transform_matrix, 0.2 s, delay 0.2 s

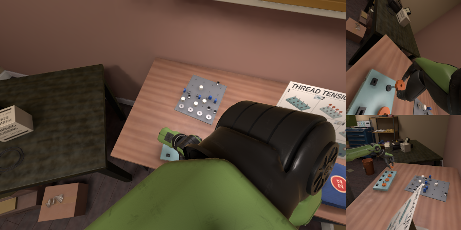R 292 -186 93, 14 -31 -94, 92 40 0, 17, tips 15 24 125, 16 68 125, 7 44 65, -10 42 58. Base. Head -40 62. Camera 99 -42 785, 36 -30 -88, -64 -77 0
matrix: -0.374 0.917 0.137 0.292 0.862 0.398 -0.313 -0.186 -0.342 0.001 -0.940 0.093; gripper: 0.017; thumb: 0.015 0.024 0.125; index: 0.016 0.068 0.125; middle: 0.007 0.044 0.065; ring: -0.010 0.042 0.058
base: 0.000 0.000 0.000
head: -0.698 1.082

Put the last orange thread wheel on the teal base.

matrix: -0.373 0.917 0.138 0.292 0.862 0.398 -0.313 -0.185 -0.342 0.002 -0.940 0.083; gripper: 0.002; thumb: 0.015 0.031 0.123; index: 0.016 0.062 0.124; ring: -0.010 0.042 0.057
head: -0.697 1.082
